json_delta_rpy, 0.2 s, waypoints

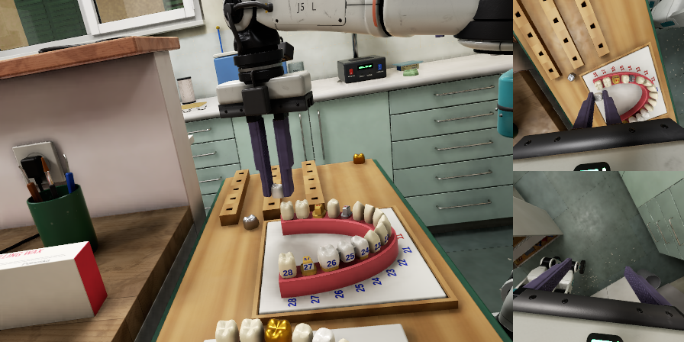R 407 -374 262, 0 0 -100, 0 -100 0, 128. L 290 577 110, 1 1 -100, -90 -44 -1, 21. Base. Camera -113 957 322, 72 -62 -31, -68 -72 -16

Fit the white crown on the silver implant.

{"right": {"position": {"x": 0.9, "y": -0.2, "z": -0.7}}, "left": {"position": {"x": -20.6, "y": -21.8, "z": 0.0}, "rotation": {"roll": -0.4, "pitch": 0.2, "yaw": -24.5}, "grip": 0.07}}
